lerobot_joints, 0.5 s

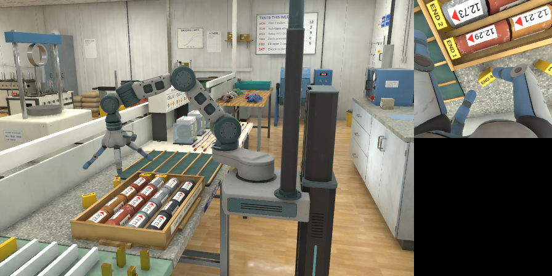R joints 34 -57 32 83 7 68 -10, 603 62 97, -2 -6 -100, 89 46 -5, 160, tips 0 -126 136, 39 0 158, 0 128 134, -34 0 158. Torso joints 551. Base. Camera -46 1262 537, 22 -94 -24, -97 -23 -1
{"j1.pos": 33.7, "j2.pos": -57.2, "j3.pos": 32.1, "j4.pos": 82.7, "j5.pos": 6.8, "j6.pos": 67.7, "j7.pos": -10.1, "grip.pos": 100, "thumb_x.pos": 0.0, "thumb_y.pos": -125.8, "thumb_z.pos": 135.9, "index_x.pos": 38.6, "index_y.pos": 0.0, "index_z.pos": 157.8, "middle_x.pos": 0.0, "middle_y.pos": 128.3, "middle_z.pos": 133.8, "ring_x.pos": -34.4, "ring_y.pos": 0.0, "ring_z.pos": 157.9, "t1.pos": 551.2, "forward.pos": 0.0, "left.pos": 0.0, "turn_left.pos": 0.0}

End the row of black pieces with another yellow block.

{"j1.pos": 32.4, "j2.pos": -55.5, "j3.pos": 35.5, "j4.pos": 81.4, "j5.pos": 6.7, "j6.pos": 65.0, "j7.pos": -5.5, "grip.pos": 100, "thumb_x.pos": 0.0, "thumb_y.pos": -126.0, "thumb_z.pos": 135.6, "index_x.pos": 38.7, "index_y.pos": 0.0, "index_z.pos": 157.7, "middle_x.pos": 0.0, "middle_y.pos": 128.5, "middle_z.pos": 133.7, "ring_x.pos": -34.1, "ring_y.pos": 0.0, "ring_z.pos": 157.8, "t1.pos": 551.2, "forward.pos": 0.0, "left.pos": 0.0, "turn_left.pos": 0.0}
